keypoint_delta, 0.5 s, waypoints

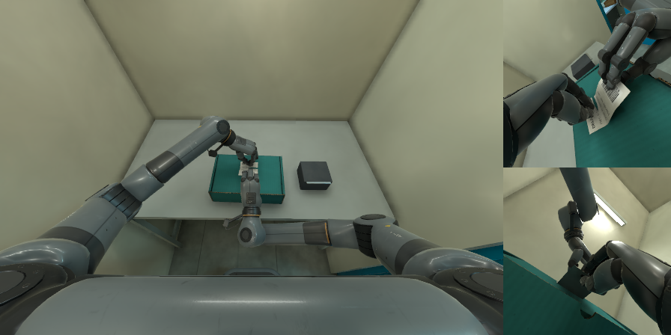R -15 549 359, 2 38 93, 0 -93 38, 0, tips 17 41 122, 24 53 124, 6 52 124, -14 43 56. L -12 571 435, 12 99 0, -99 12 3, 0, tips 17 -42 123, 24 -53 125, 6 -51 124, -13 -41 61. Base. Head 0 54. Camera 678, 0 81 58, 100 0 0

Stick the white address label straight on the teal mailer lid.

R500500500t502509497i499493498m500494497r500500500 L500502500t500496498i500504499m500502499r500499496 B500500500
